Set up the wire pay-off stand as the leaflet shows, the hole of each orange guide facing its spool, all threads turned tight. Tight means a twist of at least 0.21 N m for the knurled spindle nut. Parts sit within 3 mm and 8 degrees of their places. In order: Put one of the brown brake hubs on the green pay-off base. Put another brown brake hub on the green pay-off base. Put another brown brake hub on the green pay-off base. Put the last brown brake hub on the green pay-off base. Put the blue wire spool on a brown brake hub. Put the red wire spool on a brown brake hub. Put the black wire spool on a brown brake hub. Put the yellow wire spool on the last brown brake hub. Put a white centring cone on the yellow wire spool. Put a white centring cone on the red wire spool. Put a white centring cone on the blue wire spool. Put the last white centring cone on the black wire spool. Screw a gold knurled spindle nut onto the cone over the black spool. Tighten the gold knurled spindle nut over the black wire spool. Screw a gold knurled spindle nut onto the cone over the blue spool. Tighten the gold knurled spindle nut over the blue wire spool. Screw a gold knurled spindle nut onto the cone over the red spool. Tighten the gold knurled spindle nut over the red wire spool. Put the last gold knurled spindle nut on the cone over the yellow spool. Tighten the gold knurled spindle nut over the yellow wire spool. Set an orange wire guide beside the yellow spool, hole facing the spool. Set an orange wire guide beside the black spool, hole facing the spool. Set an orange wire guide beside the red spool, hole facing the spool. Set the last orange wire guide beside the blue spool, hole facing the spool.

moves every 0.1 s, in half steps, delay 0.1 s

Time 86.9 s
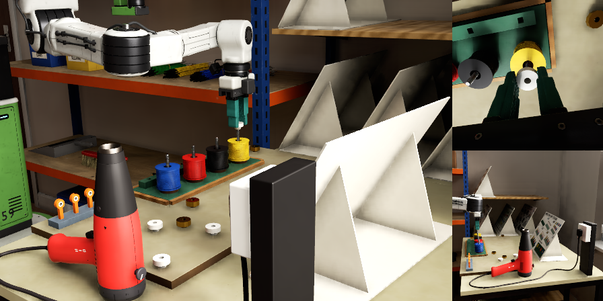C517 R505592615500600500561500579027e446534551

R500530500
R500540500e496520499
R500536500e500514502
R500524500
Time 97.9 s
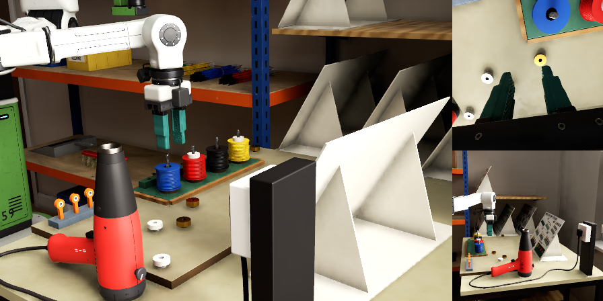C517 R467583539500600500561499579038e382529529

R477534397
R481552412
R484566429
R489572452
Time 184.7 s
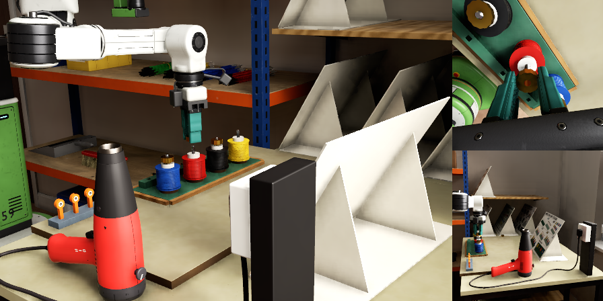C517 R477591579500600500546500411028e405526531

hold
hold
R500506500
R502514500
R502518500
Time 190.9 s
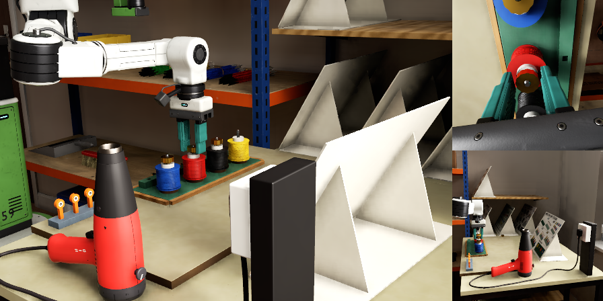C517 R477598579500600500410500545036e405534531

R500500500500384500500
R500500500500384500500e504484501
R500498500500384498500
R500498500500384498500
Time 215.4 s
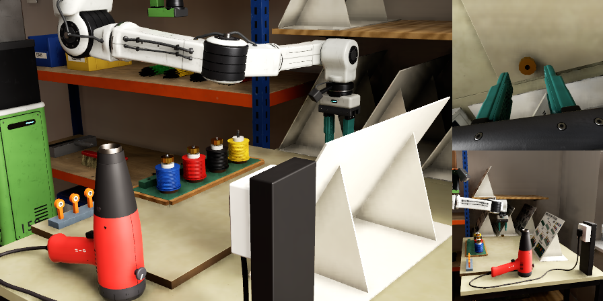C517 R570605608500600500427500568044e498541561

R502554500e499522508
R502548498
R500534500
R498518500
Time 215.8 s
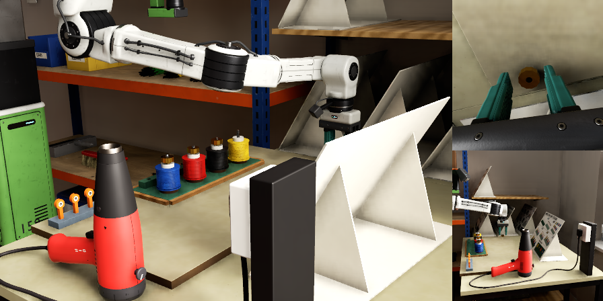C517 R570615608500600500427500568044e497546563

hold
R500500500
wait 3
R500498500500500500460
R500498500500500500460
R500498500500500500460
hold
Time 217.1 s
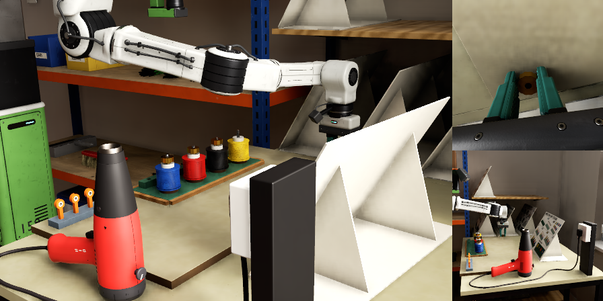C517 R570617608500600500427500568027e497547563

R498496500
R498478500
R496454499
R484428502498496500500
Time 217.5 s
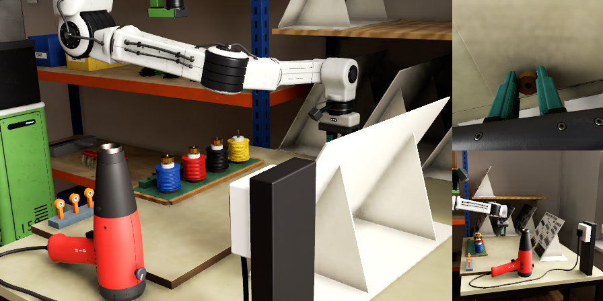C517 R570615608500600500427500568026e497546563

R471414504500490500500e493456469
R457416504500472500500e486454459
R445432506500452502500e480460457
R438450507500430502500e482468461
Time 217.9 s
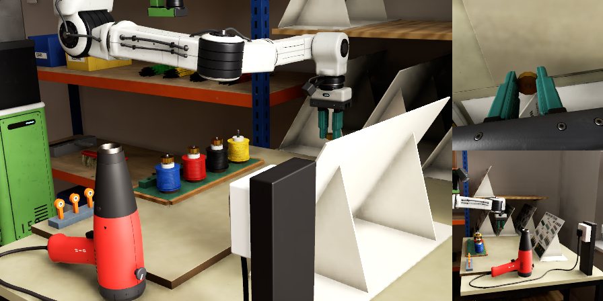C517 R563598609501600500418501557026e495538557

R436462507500414502500e479474462
R434476508500406502500e477486464
R434482508500402500500e477492466
R432490508500400500500e478490468
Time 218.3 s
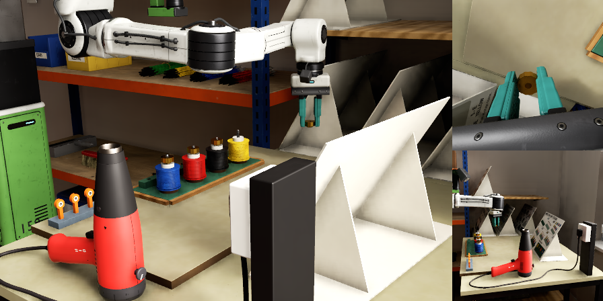C517 R549591611500600500400500498026e491533549

R432494506500400502500
R432496508500402502500
R434496508500402500500
R432500508500402500500e480494475
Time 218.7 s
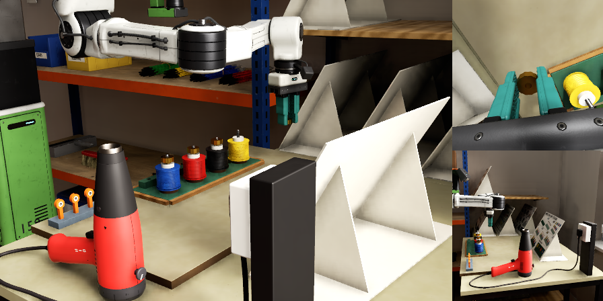C517 R535590613500600500427500432026e487532542

R432502506500402502500e481492477
R432500508500400502500e484496483
R434500508500400500500e484496483
R436500509500402500500
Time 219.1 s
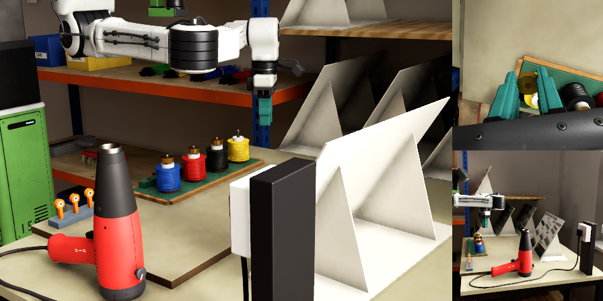C517 R521590614500600500490500400026e482531538

R436502507500402500500
R445498506500402500500
R455502505500402502500e493496493
R469504503500402502500e495492493
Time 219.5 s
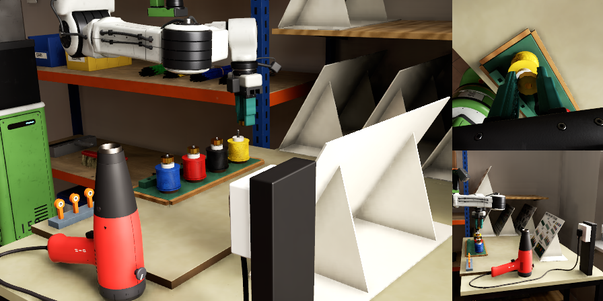C517 R509590616501600500558500419026e479531535

R477502503500408500500e498494500
R488502500500440500500e497496495
Re498496498
R500500500
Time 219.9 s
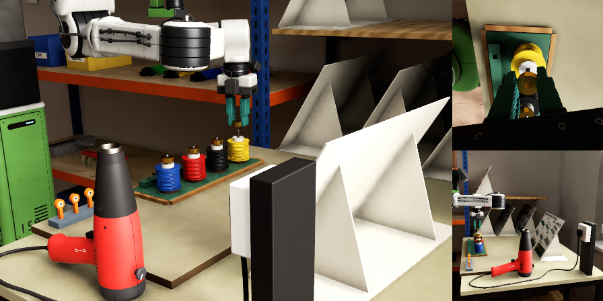C517 R505591616500600500592500460026e479530534

hold
hold
hold
R500506500
R500514500
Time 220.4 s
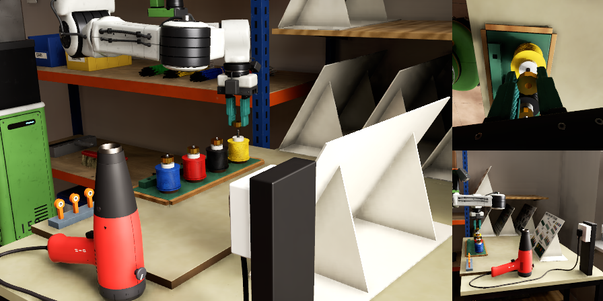C517 R505591616500600500591500460026e479530534

R500518500
R500518502
R500520500
R500520500
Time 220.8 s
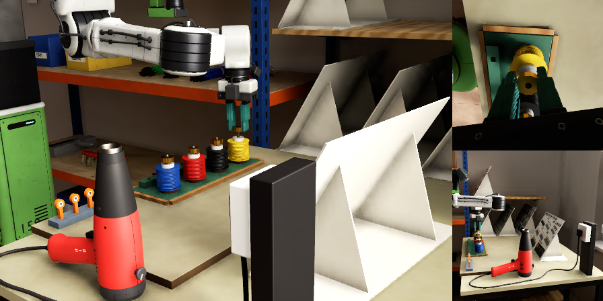C517 R505595616500600500591500460026e479532534

R500512500
R498504500
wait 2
R498502500500498500510
hold
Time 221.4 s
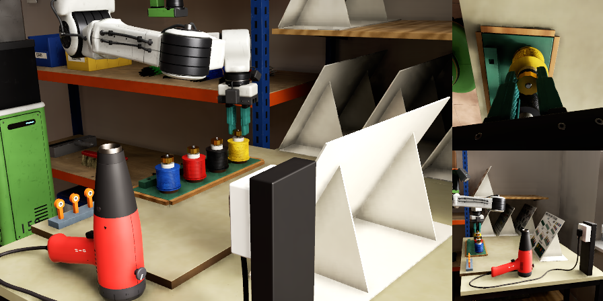C517 R505597616500600500591500459026e479534534

hold
hold
hold
hold
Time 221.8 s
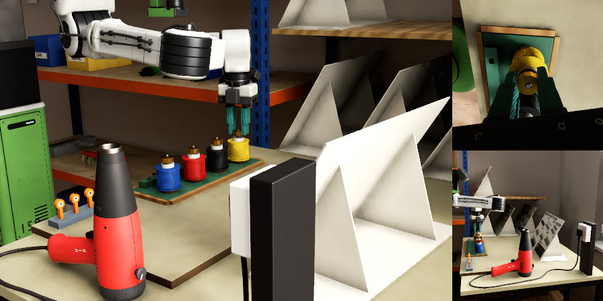C517 R505597616500600500592500460031e479534534

R498500498
R497500493
hold
hold
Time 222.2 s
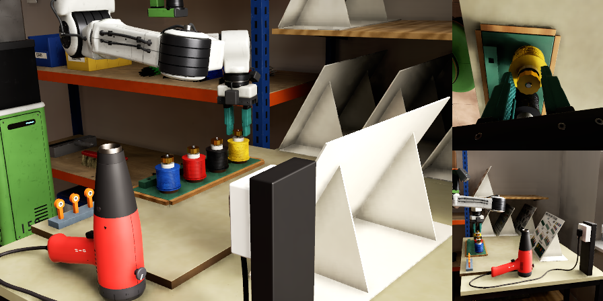C517 R505597615500600500592500460036e478534533

hold
R500498498500502500464
hold
R500500500
hold
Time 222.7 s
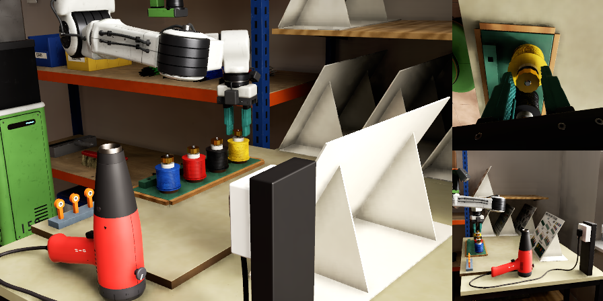C517 R504597615500600500591500460036e478534533

hold
hold
hold
hold
R498500500500524500500
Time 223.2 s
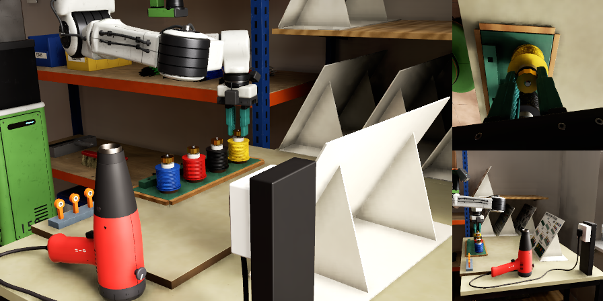C517 R505597615500600500591500460026e478534533

R498500500500570500500
R498500500500602500500
R498500500500614500500
R498500500500616500500e499516504
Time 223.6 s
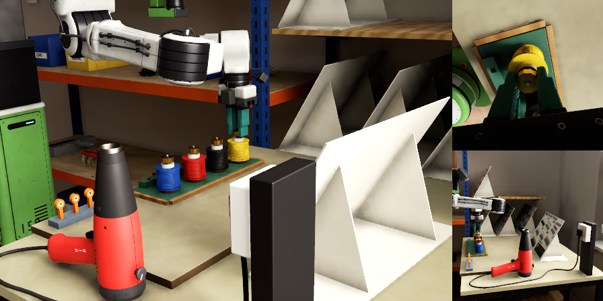C517 R505597615500600500567500426026e477537533

R498500500500618500500
R498500500500618500500
R498500500500616500500
R498500500500616500500
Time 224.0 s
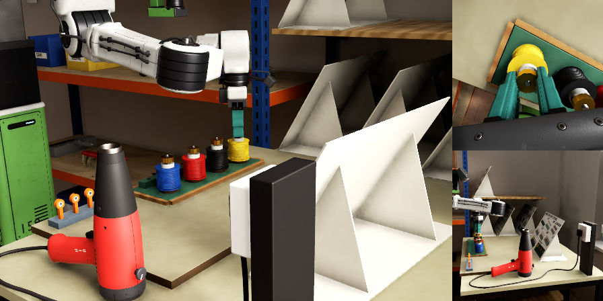C517 R505597615500600500489500401026e477541533

R498500500500618500500e498518502
R498500500500618500500
R498500500500616500500
R500500500502616500500
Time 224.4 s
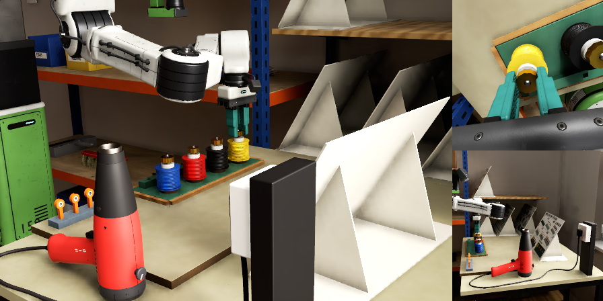C517 R505598615500600500418500443026e476545534

R500500500502616500500e498496498
R500500500500616500500e503480496
R500500500500616500500
R500500500500618500500e498516502
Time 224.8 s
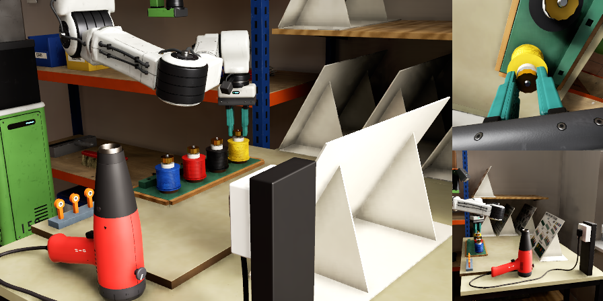C517 R505598615500600500403500523026e476546534

R500500500500616500500e500504500
R500500500500616500500e501484494
R500500500500616500500
R500500500500616500500e498510502
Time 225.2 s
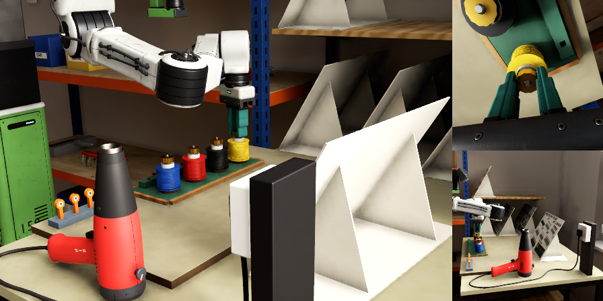C517 R504598615500600500453500588026e476546534

R500500500500616500500
R500500500500616500500e502486498
R500500500500616500500e503482496
R500500500500616500500
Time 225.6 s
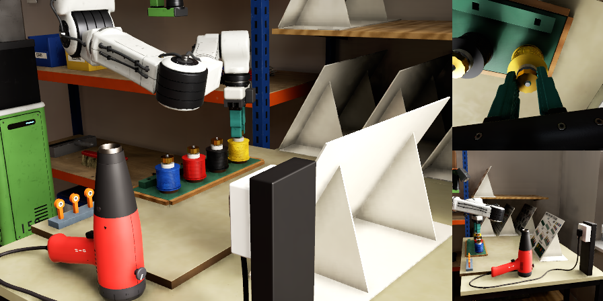C517 R504598615500600500534500594026e476547534

R500500500500616500500e496520501
R500500500500592500500
R500500500500546500500
hold
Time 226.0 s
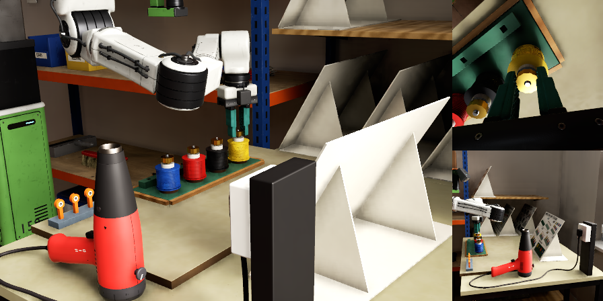C517 R504598615500600500591500542026e476549535

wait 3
R498500500
hold
R498500500500500500500
hold
hold
R498500500500500500510
hold
hold
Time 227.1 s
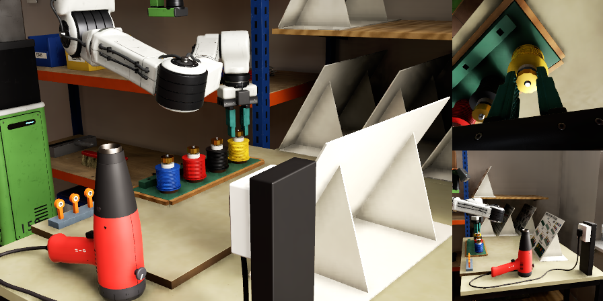C517 R504598615500600500593500537026e476549535

hold
hold
hold
R500500500500476500500
R500500500500430500500
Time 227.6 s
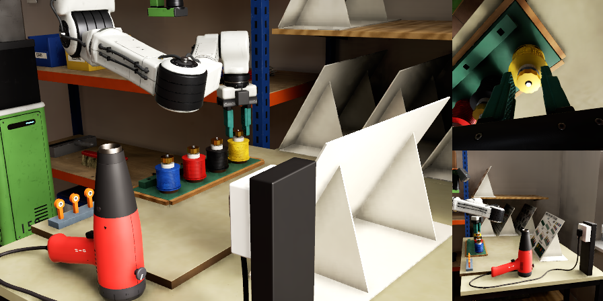C517 R504598615500600500593500537036e476549534

R500500500500396500500e505476497
R500500500500386500500
R500498502500384500500
R500498502500384500500e505474497
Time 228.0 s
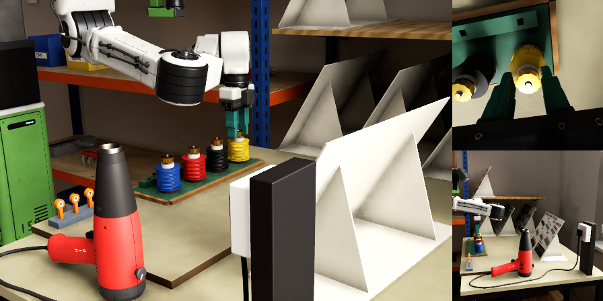C517 R504598615500600500552500585036e476546534

R500500500500384500500
R500500498500384500500
R500500500500384500500e503474496
R500498500500384500500
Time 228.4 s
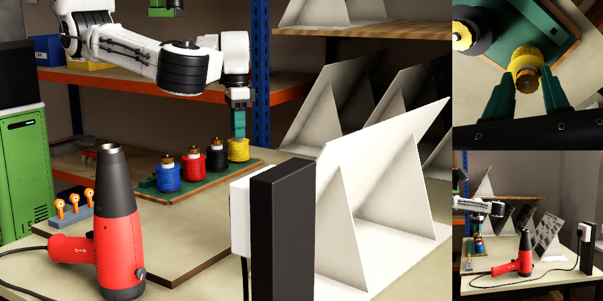C517 R504598615500600500470500596036e477541533

R498498500500384500500
R498500500500384500500
R500500500500384500500e504480503
R500500500500384500500
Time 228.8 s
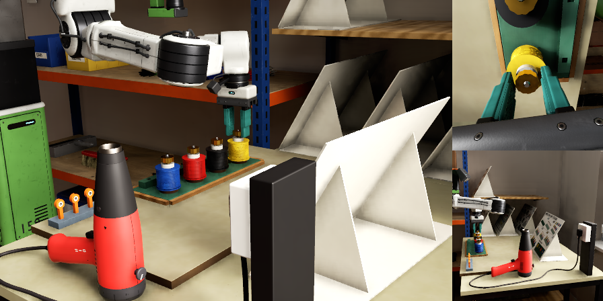C517 R504598615500600500409500541036e477536533

R500498500500384500500
R500498500500384500500e504478503
R500498502500384500500
R500500500500384500500
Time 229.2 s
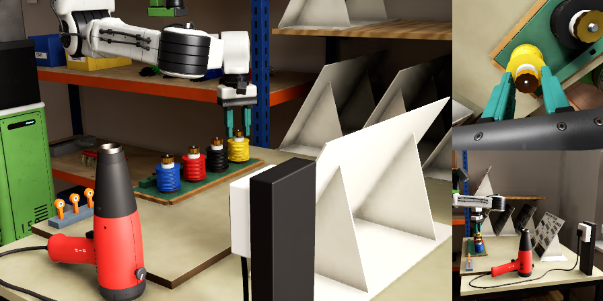C517 R504598615500600500409500459036e478532533

R500500500500384500500e504480503
R500500500500384498500
R500498500500384498500
R500498500500384500500e502480502
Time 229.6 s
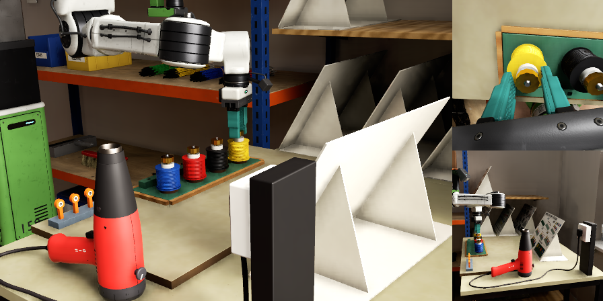C517 R504598615500600500470500405036e479528534

R500500500500384500500
R498500500500384500500e500480500
R498498500500384500500
R500500500500384500500
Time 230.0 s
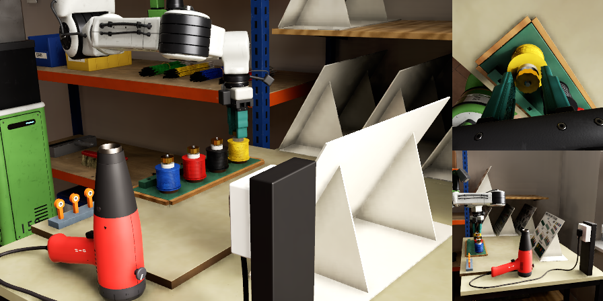C517 R504598615500600500552500414036e479524534

R500500500500410500500
R500498500500454500500
hold
hold
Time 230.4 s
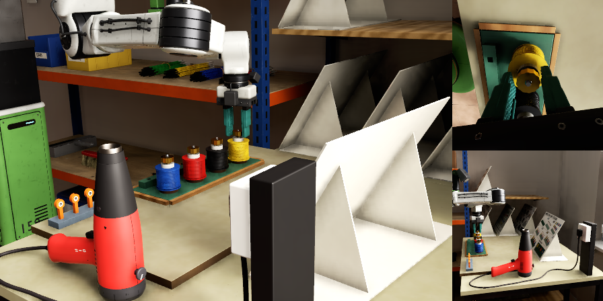C517 R504598615500600500592500460036e479522534

hold
R500500500500500500464
hold
hold
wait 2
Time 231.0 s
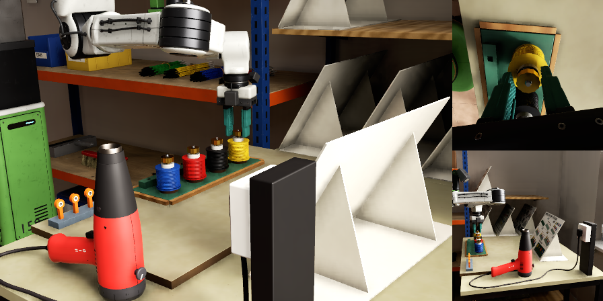C517 R504598615500600500592500461032e479522534

hold
hold
hold
R498500502500526500500e502498502
R498500502500570500500
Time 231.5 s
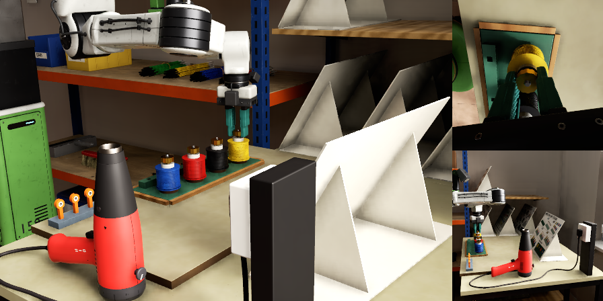C517 R505598615500600500592500461026e479522534

R498500502500604500500
R498500502500616500500e500512498
R498500502500618500500
R498500502500618500500
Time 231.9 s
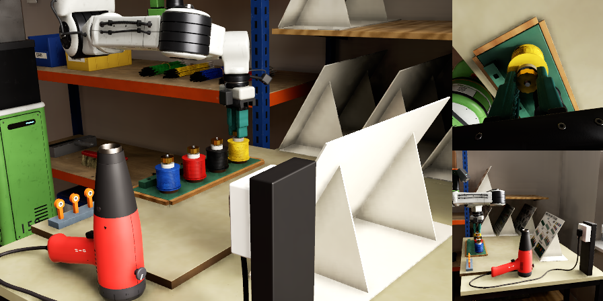C517 R504598615500600500550500414026e479524534

R498500500500618500500e498520498
R498500500500616500500
R498500500500616500500
R498500500500618500500e498520500
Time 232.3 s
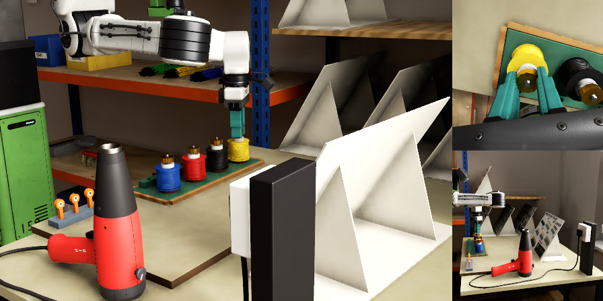C517 R504598615500600500469500405026e479528534

R498500500500618500500
R498500500500618500500e498516500
R498500500500616500500
R498500500500616500500
